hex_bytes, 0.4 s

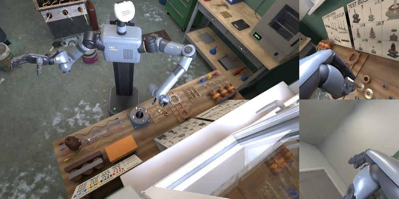R -546 714 514, -4 -17 -98, -89 -43 12, 96, tips 17 -13 122, 29 106 123, 6 107 125, -18 107 121. L 250 1134 559, -1 100 0, -100 -1 -3, 2, tips 17 -36 123, 24 -56 125, 6 -53 124, -14 -43 56. Base. Camera 1344, 11 88 46, 99 -12 0

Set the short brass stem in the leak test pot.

8008008008008008000008008008008008008008008008008008008007E4BD85A47F27F583CFFF800800800800800800800800800800800800800800800
